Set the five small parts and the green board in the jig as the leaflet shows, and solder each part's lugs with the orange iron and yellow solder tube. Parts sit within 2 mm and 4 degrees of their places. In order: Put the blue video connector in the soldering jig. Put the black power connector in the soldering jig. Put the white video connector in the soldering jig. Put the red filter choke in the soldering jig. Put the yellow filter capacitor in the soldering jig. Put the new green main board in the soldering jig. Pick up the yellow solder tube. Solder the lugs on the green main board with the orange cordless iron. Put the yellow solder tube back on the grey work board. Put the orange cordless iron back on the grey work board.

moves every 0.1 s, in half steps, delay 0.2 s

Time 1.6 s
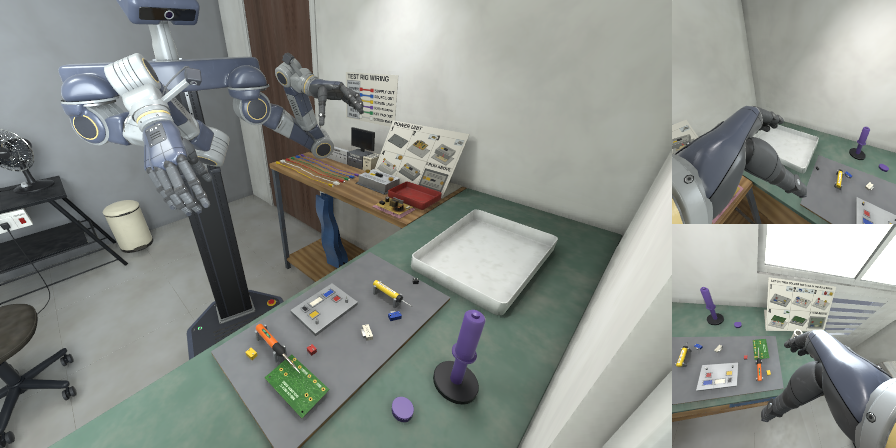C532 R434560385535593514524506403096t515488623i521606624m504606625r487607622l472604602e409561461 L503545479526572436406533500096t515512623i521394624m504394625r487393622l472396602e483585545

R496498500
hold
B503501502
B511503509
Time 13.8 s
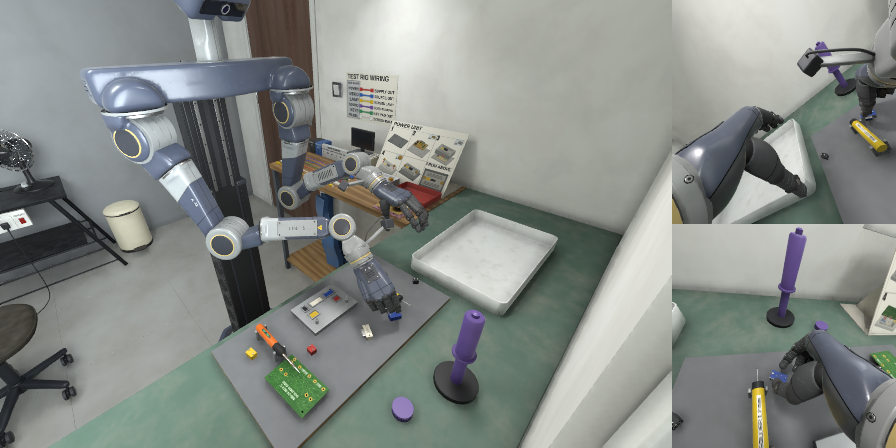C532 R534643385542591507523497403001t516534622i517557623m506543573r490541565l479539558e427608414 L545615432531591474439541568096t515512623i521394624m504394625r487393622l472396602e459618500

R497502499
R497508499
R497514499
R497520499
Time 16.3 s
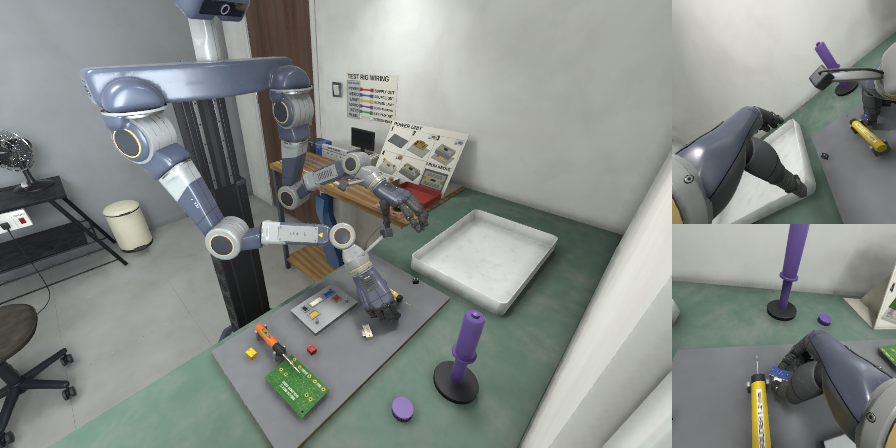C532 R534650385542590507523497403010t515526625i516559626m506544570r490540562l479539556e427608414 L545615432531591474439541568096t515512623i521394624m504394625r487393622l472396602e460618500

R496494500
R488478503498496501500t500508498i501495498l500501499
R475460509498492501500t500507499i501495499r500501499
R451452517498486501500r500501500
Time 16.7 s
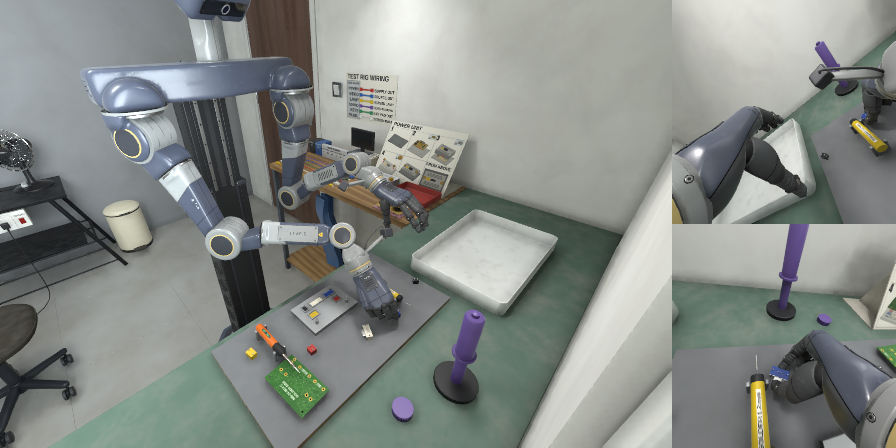C532 R533649385541591507523497403010t515527625i516559626m506544567r490540560l478540554e427608414 L546615432531591474439541568096t515512623i521394624m504394625r487393622l472396602e460618500

R432452524498478501500l500500501
R417462529498472501500m500500501
R404474532501468502500
R400492532501466502500t501506498i501493497
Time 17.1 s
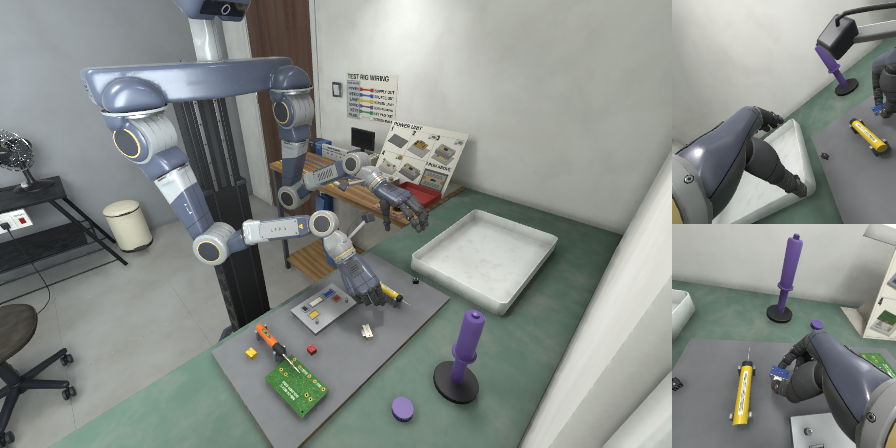C532 R522639389540591511536496407010t515527625i516560626m506544567r490541560l478541554e417613415 L545615432531591474439541568096t515512623i521394624m504394625r487393622l472396602e459618500

R404506532503468501500t501507498i501492497
R418514528503472501500m500500499
R437518521503478501500i501493498r500500499l501500499
R461518513503486501500i501494499
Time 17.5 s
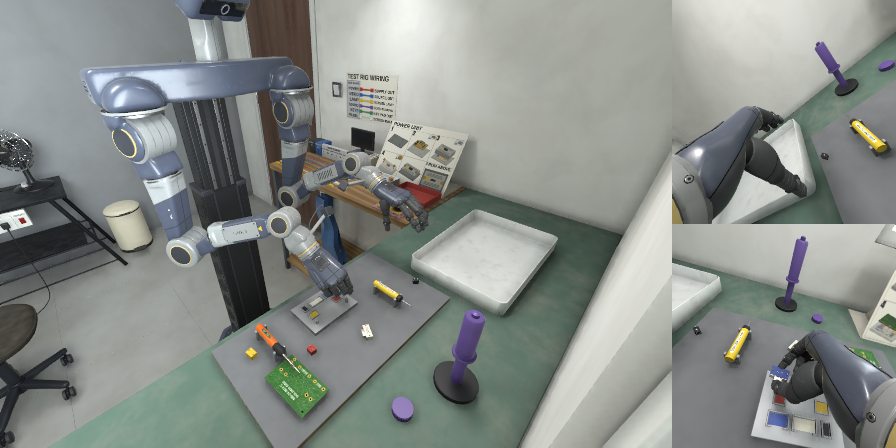C532 R501638397535591521557497418010t515527625i516560625m506544568r490541560l478541555e396618420 L545615432531591474439541568096t515512623i521394624m504394625r487393622l472396602e460618500

R481514507t501506499i501495499
R492508503502498499500r500500501l500500501
Rm500500501
Ri500494498
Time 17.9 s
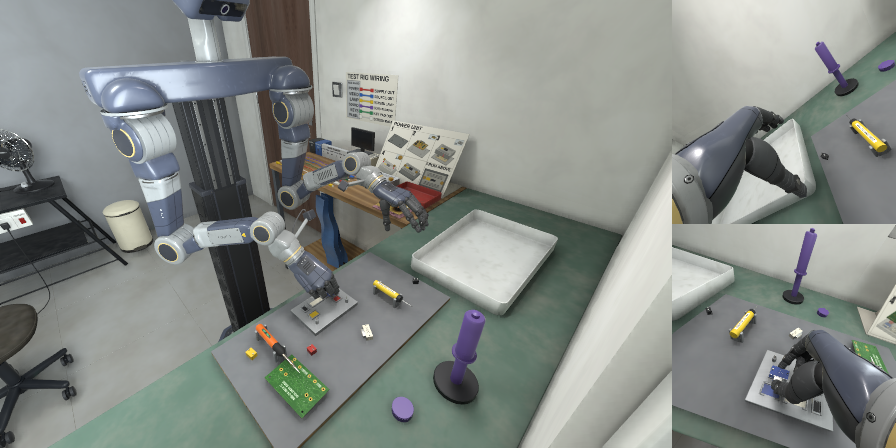C532 R494642399533591525564498423010t515527625i516560626m506544567r490541559l479541554e386619425 L545615432531591474439541568096t515512623i521394624m504394625r487393622l472396602e460618500

hold
hold
hold
hold
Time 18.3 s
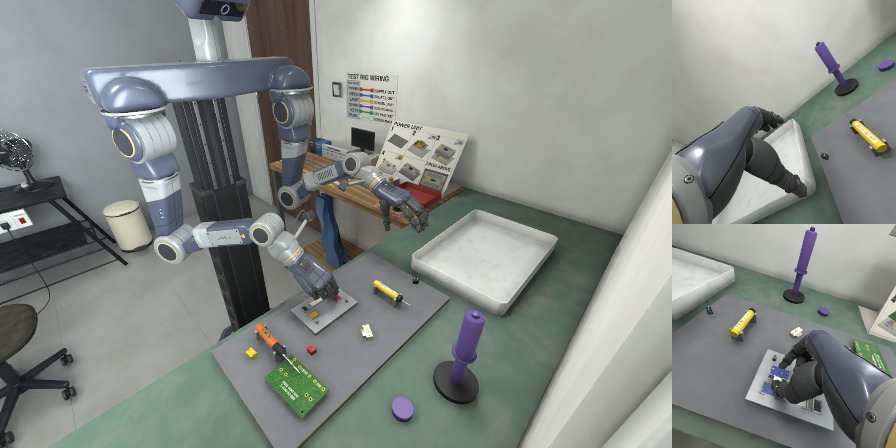C532 R494642399533591525564498423010t516527625i515560626m507544568r490541560l478541555e386619425 L545615432531591474439541568096t515512623i521394624m504394625r487393622l472396602e460618500

hold
hold
R499500503
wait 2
R494500506500498500500
R490502514
R487504517501496502500
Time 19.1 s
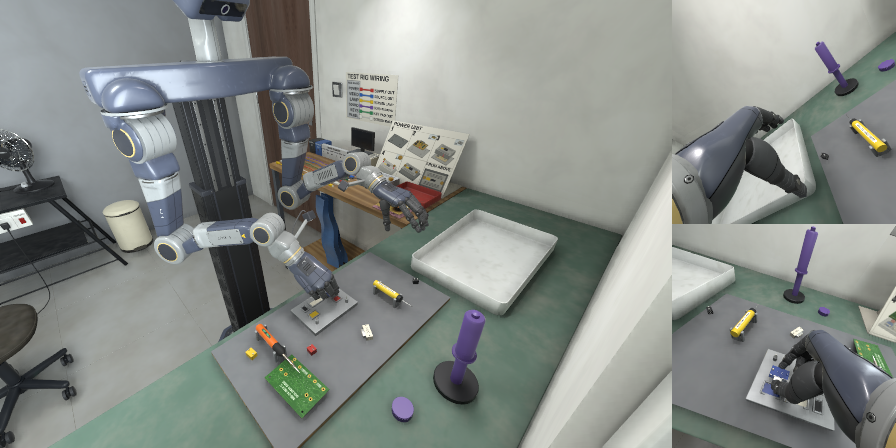C532 R494642399533591525564498423010t516527625i515560626m507544568r490541560l478541555e386619425 L545615432531591474439541568096t515512623i521394624m504394625r487393622l472396602e460618500

R487504517507496503500
R491508513515496505500
R496510505520498506500
R498508501517500504500
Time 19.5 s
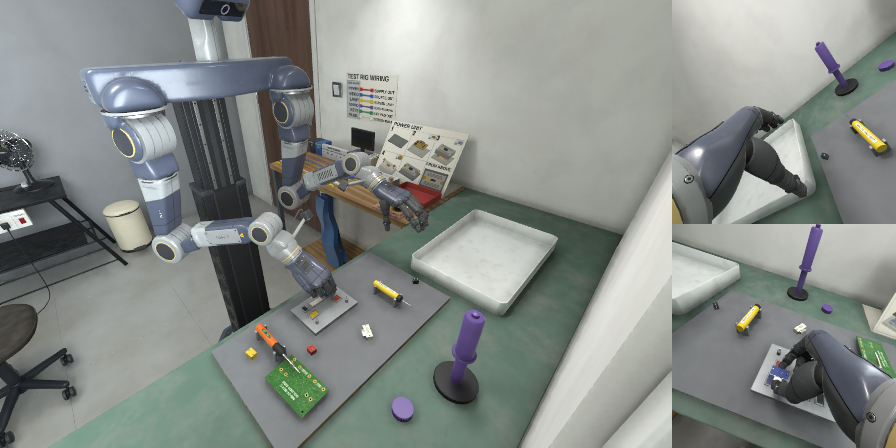C532 R492643403531591528566501425010t516527625i515560626m507544568r490541560l478541555e384619426 L545615432531591474439541568096t515512623i521394624m504394625r487393622l472396602e460618500

R498506501511500503500
R498506501
R497506499
hold
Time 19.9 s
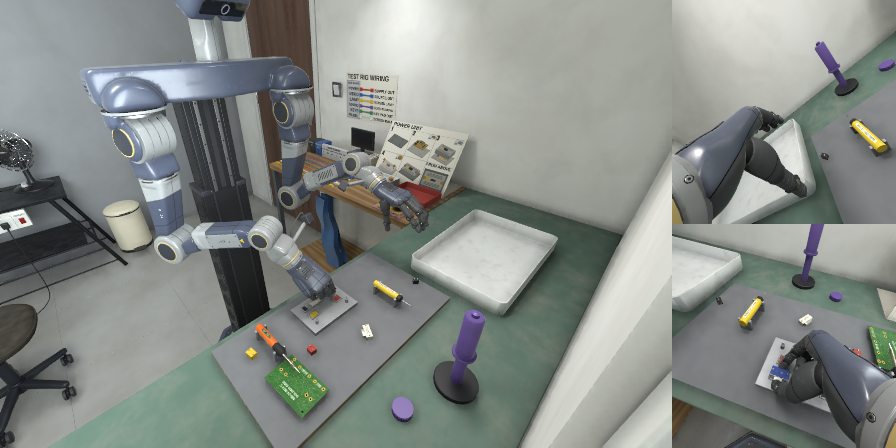C532 R491645404528588539566512426010t516527625i515560626m507544568r490541560l478541555e386619425 L545615432531591474439541568096t515512623i521394624m504394625r487393622l472396602e460618500

R496502498
R498500497497500499500
R499500498494500499500
R498500501491500496500
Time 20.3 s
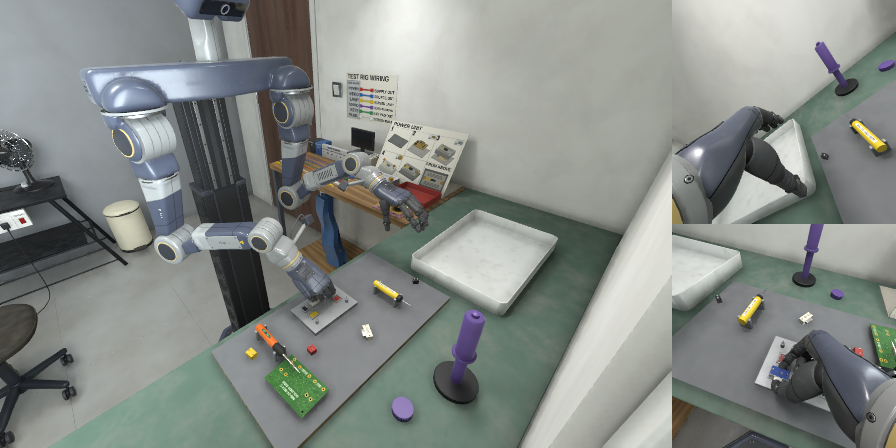C532 R491646403528587540566512426010t516527625i515560626m507544568r490541560l478541555e386619425 L545615432531591474439541568096t515512623i521394624m504394625r487393622l472396602e460618500

R498500504488500496500
R496500505486500497500
R497500507486500497500t499507499
R499500506489500497500
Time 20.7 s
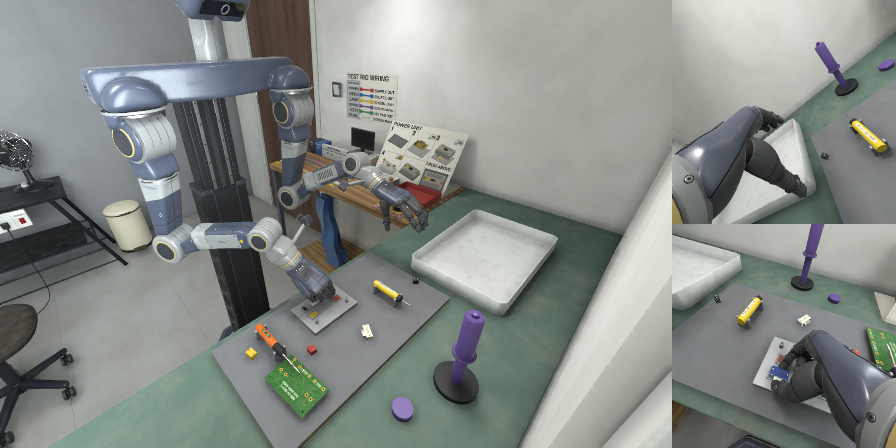C532 R491646403530589534566506426010t516527625i516560626m507544568r490541560l478541555e384619426 L545615432531591474439541568096t515512623i521394624m504394625r487393622l472396602e460618500

R498498504493500497500
R498498504496500498500
hold
R498500501
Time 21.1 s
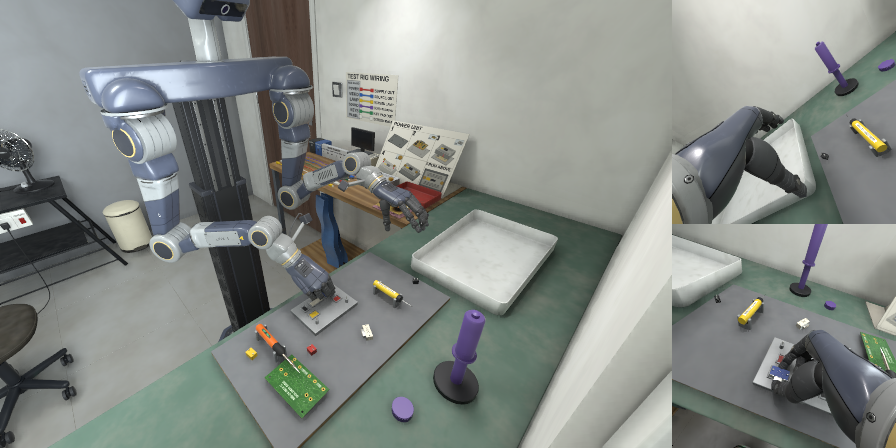C532 R491647404531591527566499425010t515527625i516560626m507544568r490541560l478541555e382618427 L545615432531591474439541568096t515512623i521394624m504394625r487393622l472396602e460618500

hold
hold
hold
Lm500501500
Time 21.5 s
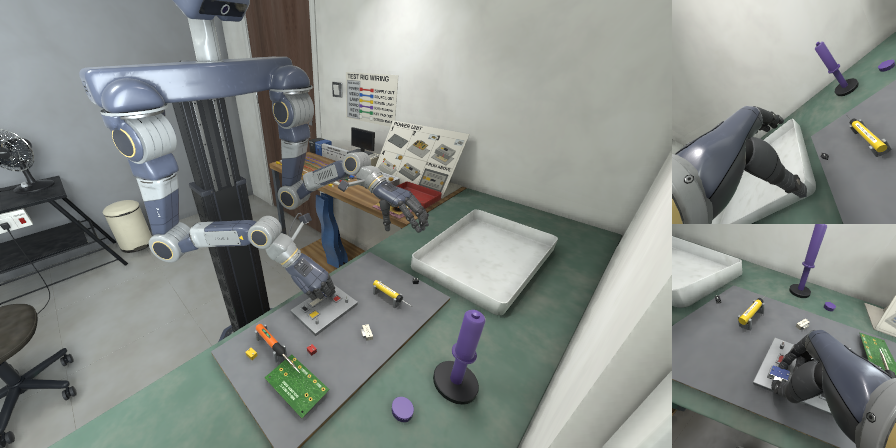C532 R491647404532591526566498425010t515527625i515560626m507544568r490541560l478541555e382618427 L545615432531591474439541568096t515512623i521394624m504394625r487393622l472396602e460618500

Li498500500m500515500r500508501l500501501
Li496500500m500547485r500538496l502520507
Li495500500m501556465r502563471l505552499
Lm502543453r502555450l507563472
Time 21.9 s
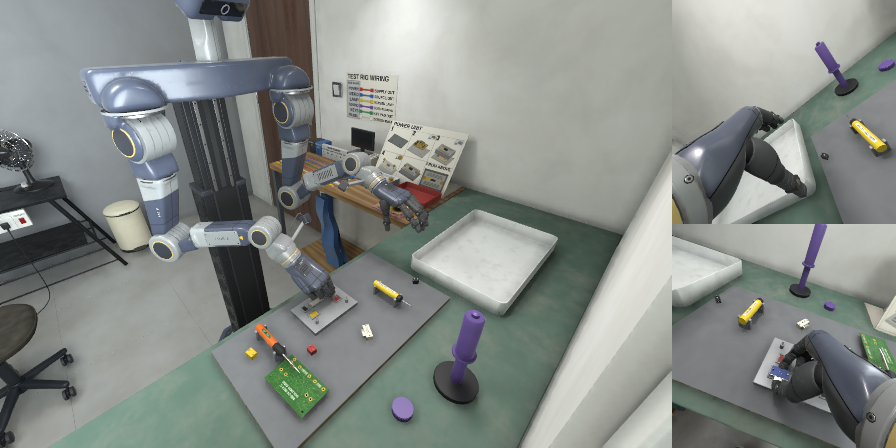C532 R491647404532591526566498425010t515527625i515560626m507544568r490541560l478541555e381618427 L545615432531591474439541568096t515512623i521394624m504397625r487395622l472396602e460618500

Li498500500m502519463r502529451l505543452
Lr501506472
Ll500500481
Lr501499497
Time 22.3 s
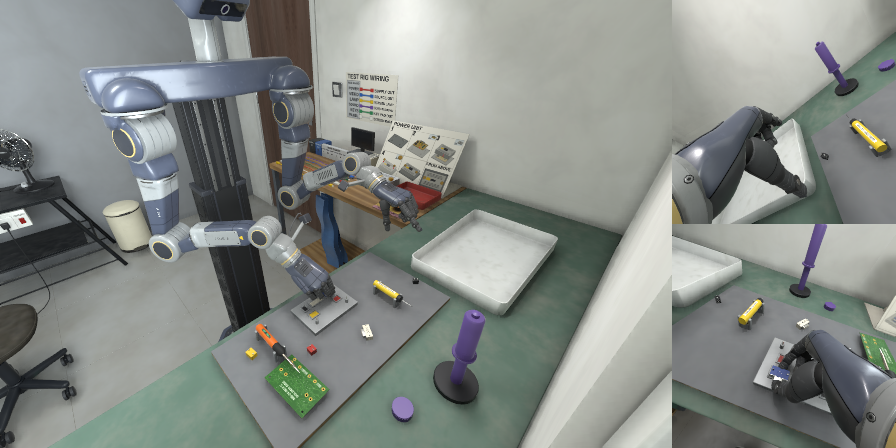C532 R491647404532591526566498425010t515527625i515560626m507544568r490541560l478541555e382618427 L545615432531591474439541568072t515512623i516396624m506455581r489460577l479461580e460618500

Rt500503499i500497499 L500502500501498502500t500492501i499508501r500499498l501500498
Rt500501500i500499500 L502506496500492504500t500488501i499511501
Rt500498500i500501500 L507516489501484509500t500487501i500512501r500500499
Rt500497500i500503500 L510526482500476514500t500487500i500513500
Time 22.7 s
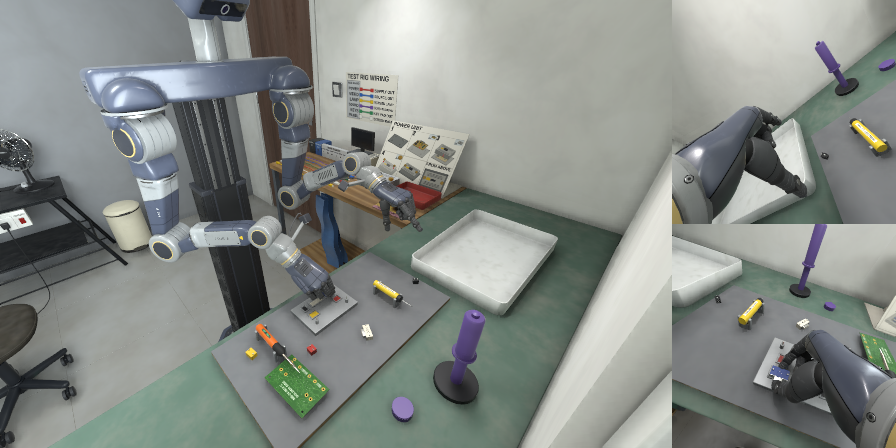C532 R491647404532591526566498425010t515527625i515560626m507544568r490541560l478541555e382618427 L546615432531591474439540568069t515511623i515396624m506457575r490460567l478461561e460618500

R498496501t500496500i499504500 L514534477500468519500t500487500i500513500
R498492501t500495500i499509500m500500502r500500501l500499501 L518540472501460521500t500487500i500513500
R496482498497500499500t500499500i499507500m500499503r500500502l500500502 L520544468504454521500t500487500i500513500
R490472495493500500500m500499503r500500503l500500502 L522546467505452523500t500489500i500512500
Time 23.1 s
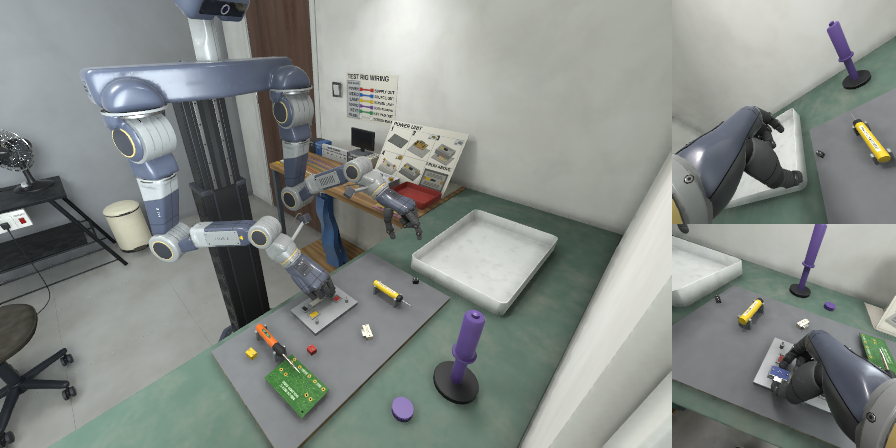C532 R491646404532591526566498425014t514524625i515563626m507544568r490541560l478541555e382618427 L548621428525595479424533556043t515494624i515414625m506457575r490460566l479461560e464619497

R478464488486500500500t500502499m500499503l500500502 L521548470507454522500t500491500i500511500
R462458477478498499500m500500502r500500502l500500502 L520550471510456520500t500492500i500505500
R444458464471494499500m500500502r500500502 L516546476511462517500t500498500i500504500
R430462452469492500500t500501500m500501502l500500501 L510540482509470514500t500497500
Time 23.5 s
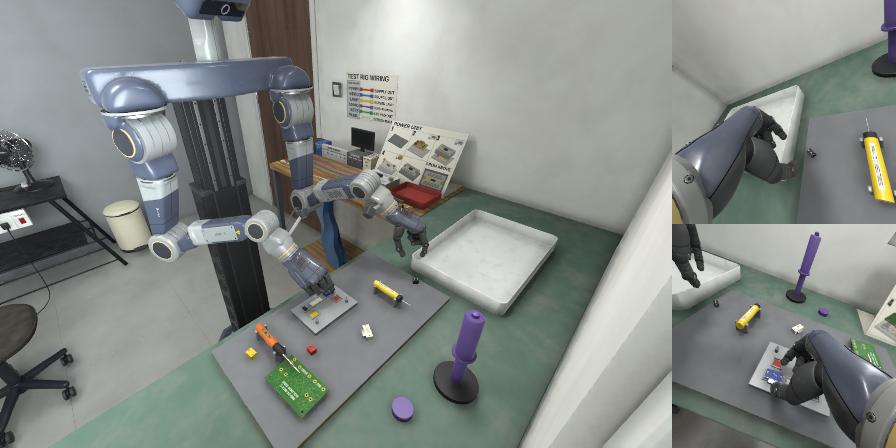C532 R489641402532593521566494426018t515523625i515570626m507543571r490541563l478540557e380618427 L553632421514599490405516527022t515480624i515429625m506457575r490460566l479461560e473618488

R423468445471492502500r500499501 L507532489507480507500i500504499
R418476441472490504500r500499501 L504520495505490504500t501487497i502513497m500500498r500500498l500500498
R414480438473488503500l501499501 L502512499502496503500t500496499i500503499m500500499r500500499l500500499
R414484438474488504500 Lt501489497i501510498m500500498r500500498l500499498
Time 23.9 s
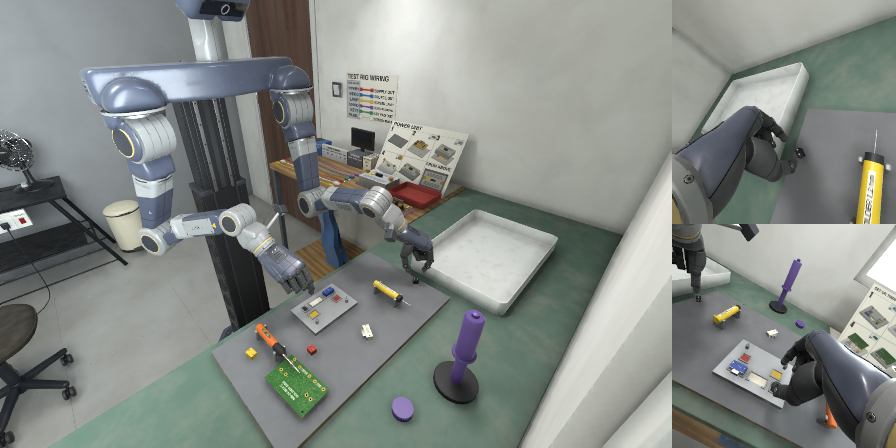C532 R474633391531595502570479432017t515524624i514570626m507543574r490541565l478540558e370616434 L555641417505600499400505504016t515476624i515432625m506457575r490460566l479461560e480616478

R416486437475490506500 L498500501t499505502i498493502m500500501r500500501l500500501
R416486437478490507500 Li499494502
R417488439479488508500 Lt499507502
R422488443478488509500
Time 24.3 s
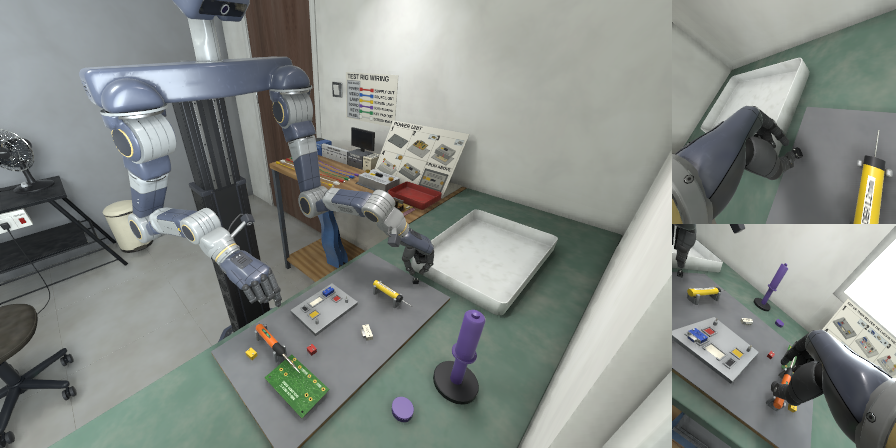C532 R456629377528595486576469444017t515525624i514570626m507543574r490540566l479539559e360611442 L556643417504600500400504503003t516467623i516441624m506457573r490460565l479461558e481615477

R431490451480490510500
R444492460485494510500
R460494471488496507500
R475496483493498504500e491496494
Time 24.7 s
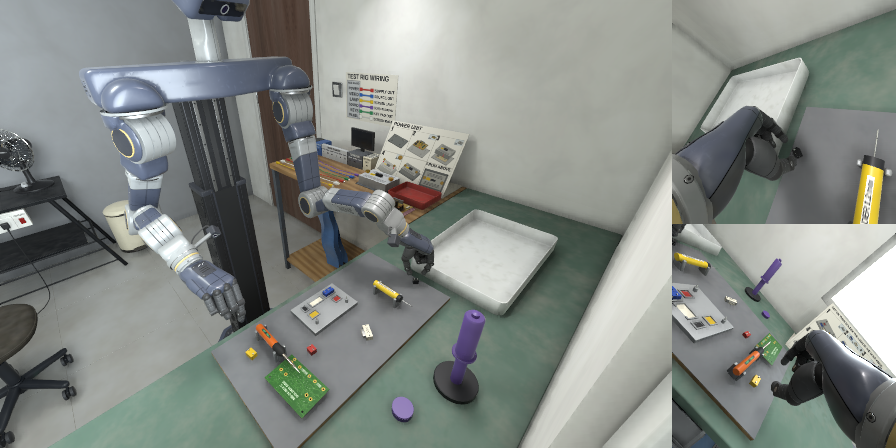C532 R439626364524593473583466455017t515525624i514570626m507543574r490540566l479539559e355608444 L556643417504600500400504503013t515474625i515433626m506457574r490460566l479461560e481615477

R487498491497498502500e492498495
hold
hold
hold
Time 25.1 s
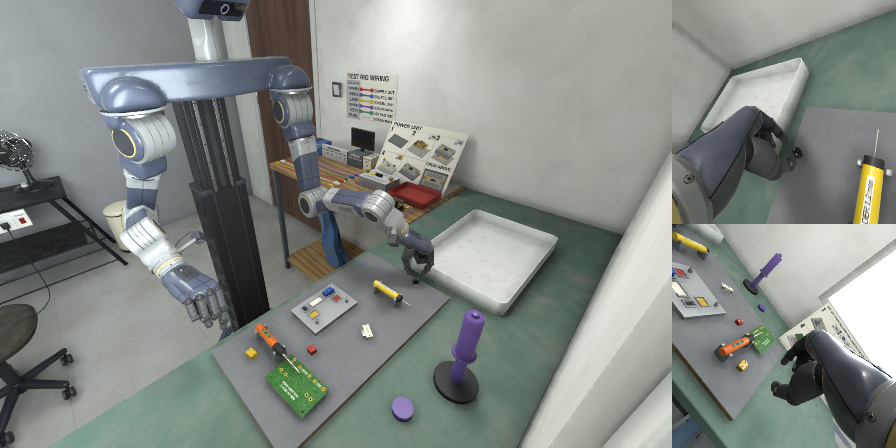C532 R432626359521593468585467459017t515525624i514570626m507543574r490540566l479539559e354607443 L556643417504600500400504503013t515474625i515433626m506457574r490460566l479461560e481615477

hold
L498504501
L498510501
L499516503499498498500
L499520503
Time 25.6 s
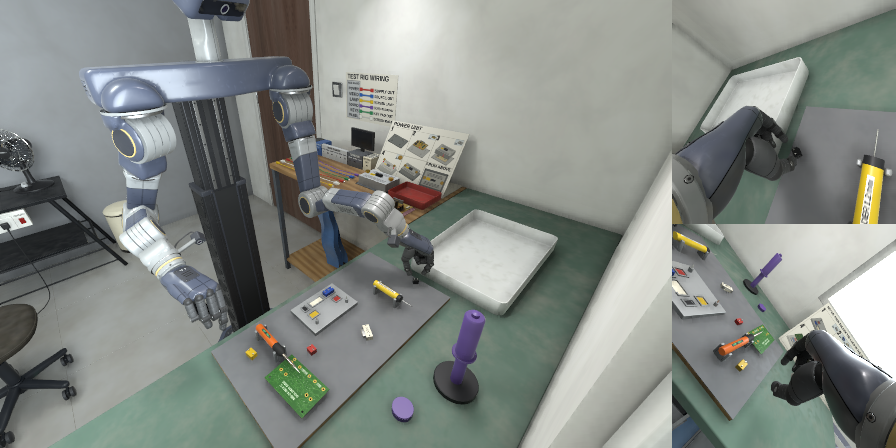C532 R432626358521593468585467459017t515525624i514570626m507543574r490540566l479539559e354607443 L556644417504600501400504503013t515474625i515433626m506457574r490460566l479461560e480615477

L498522501
L498520501
L498516501
L499510503
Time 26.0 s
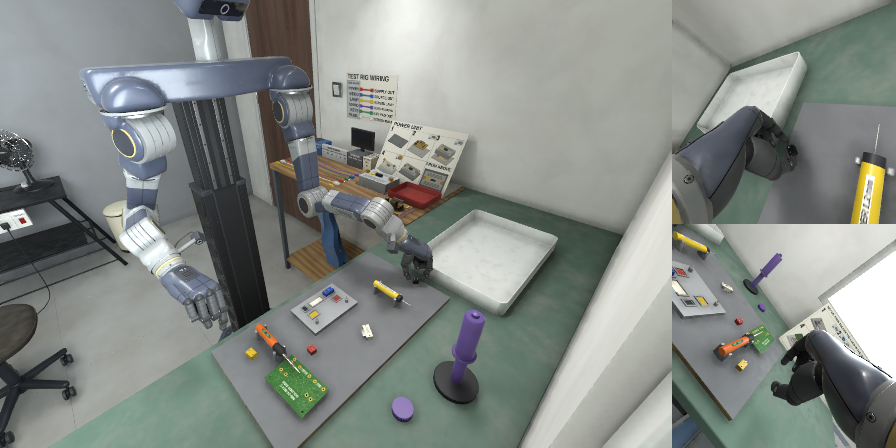C532 R432626358521593468585467459017t515525624i514570626m507543574r490540566l479539559e354607443 L556648417504600500400504502013t515474625i515433626m506457574r490460566l479461560e479616479

hold
hold
Lt500494500i500505500
Li500506500
Lt500494500i500506500
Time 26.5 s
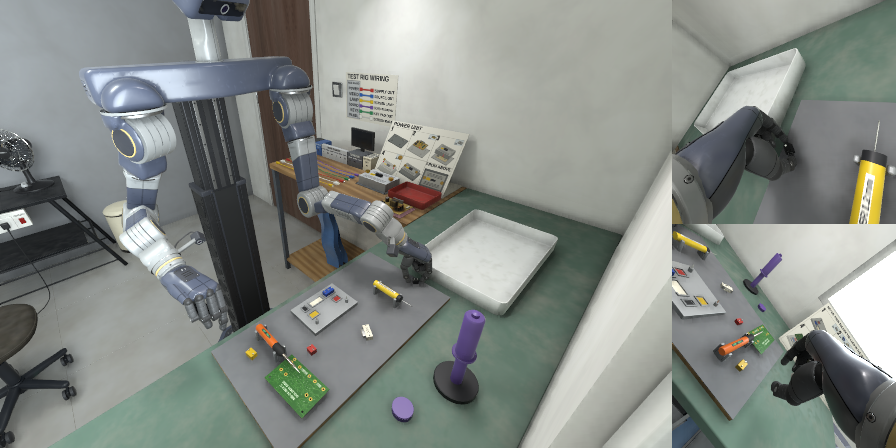C532 R432626358521593468585467459017t515525624i514570626m507543574r490540566l479539559e354607443 L556650417504600500400504502013t515474625i515433626m506457574r490460566l479461560e479616479

Lt500495500i501506500
Lt500495500i501506500
Lt501497499i501504499
L498500501t501494498i501507497m500500497r500500498l500500498
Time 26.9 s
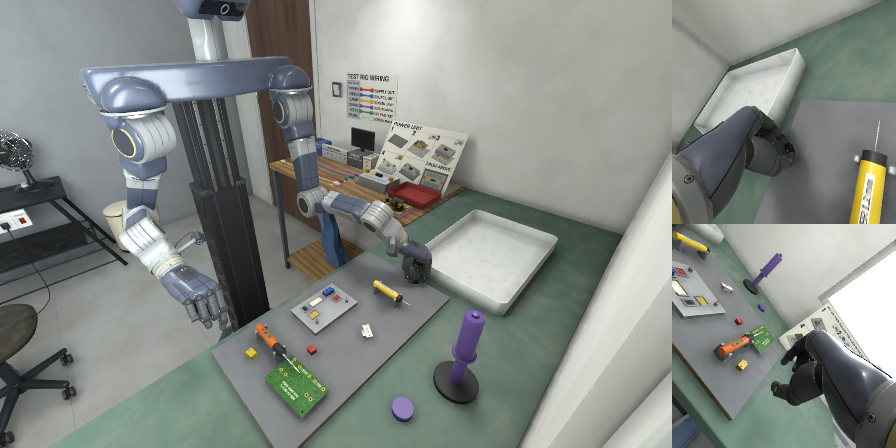C532 R432626358521593468585467459017t515525624i514570626m507543574r490540566l479539559e354607443 L556650417504600500400504502005t515468625i515439626m506457574r490460566l479461560e479616479

Lr500500497l501500497
Lt500491498i501508498m500500497
Lm500500497r500500497l501499497
hold
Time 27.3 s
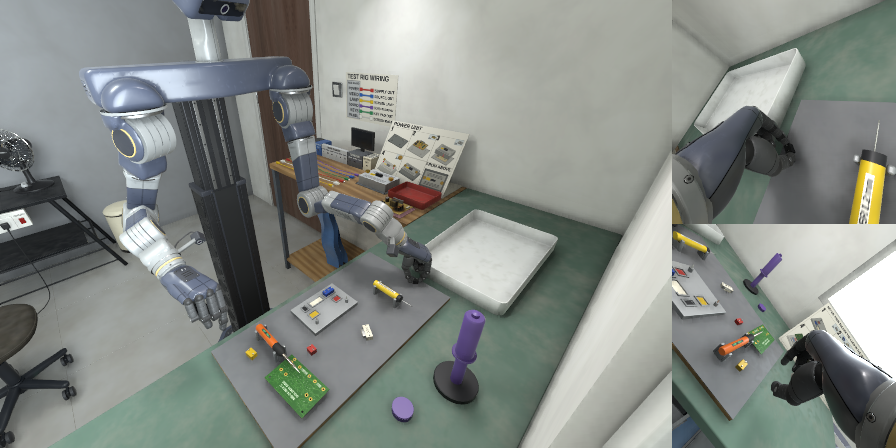C532 R432626358521593468585467459017t515525624i514570626m507543574r490540566l479539559e354607443 L556650417504600500400504502004t515468625i516441625m506457572r490460564l479461558e479616479

Lt501492498i501509498m500500497r500500497l500500498
L498494501m500500497r500499498l500499498
L496486500497500499500
L486474497493504497500
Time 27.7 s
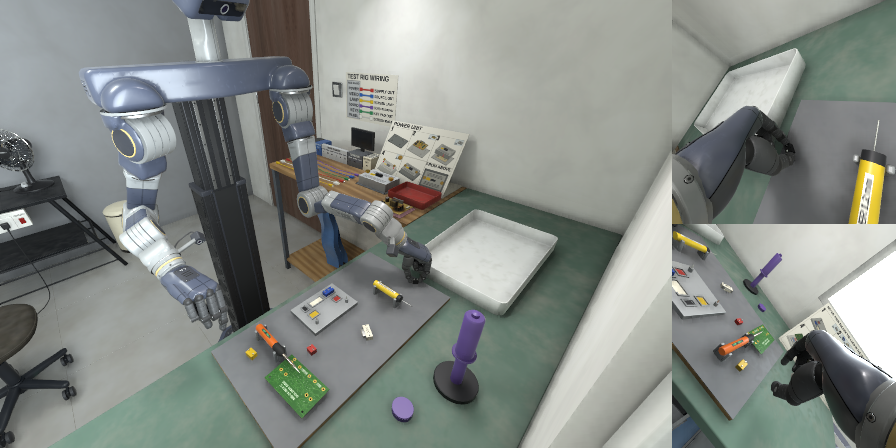C532 R432626358521593468585467459017t515525624i514570626m507543574r490540566l479539559e354607443 L555650417504600500400504502003t515467625i516440626m506456569r490460561l479460555e479616479

L473464495491508496500
L453458489489514493500r499499499
L437456483487518491500
L421462476489524493500
